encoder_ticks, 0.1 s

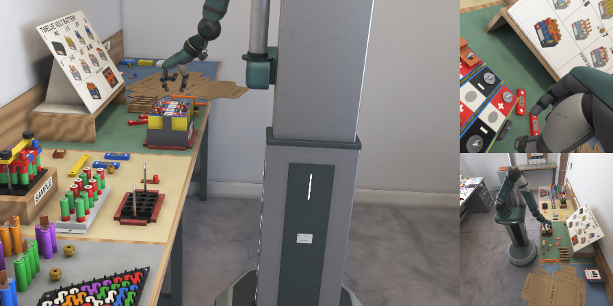R joints -77 30 134 -23 -14, 155 444 966, 15 1 -99, 3 100 1, 20, tips 15 22 124, 15 71 126, 7 43 74. Torso joints 746. Base. Camera -1558 192 1431, 93 3 -37, 5 -100 4
1170,2393,3570,1790,1887,20,15,22,124,15,71,126,7,43,74,746,0,0,2048

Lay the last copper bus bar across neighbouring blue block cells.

1240,2443,3580,1725,1814,20,15,22,124,15,72,126,7,43,73,746,0,0,2048
